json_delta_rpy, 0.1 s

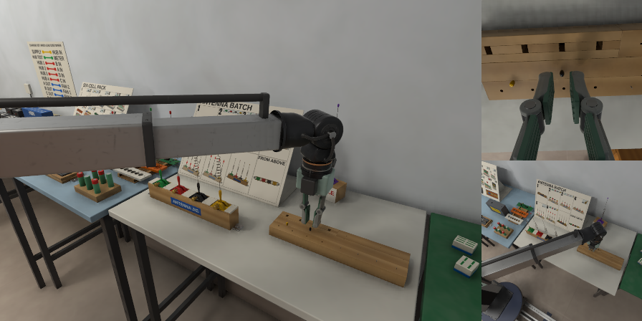R 618 685 65, 0 0 -100, 100 -1 0, 16. Base. Camera 796 122 476, -51 76 -41, 83 55 -2

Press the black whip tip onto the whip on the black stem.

{"arm": {"position": {"x": 0.1, "y": 0.1, "z": -4.6}, "grip": 0.17}}
